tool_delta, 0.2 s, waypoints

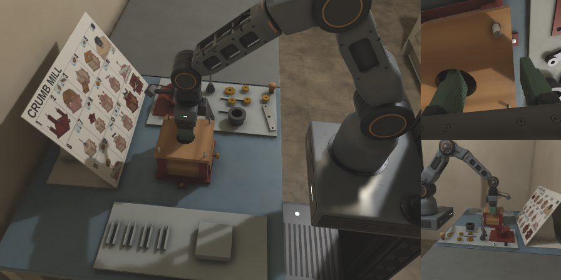R -49 678 623, -3 100 3, 12 -3 99, 70. Base. Camera 782, 1 77 64, 100 -2 0

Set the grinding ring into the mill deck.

R499502484500500500500 B500500500
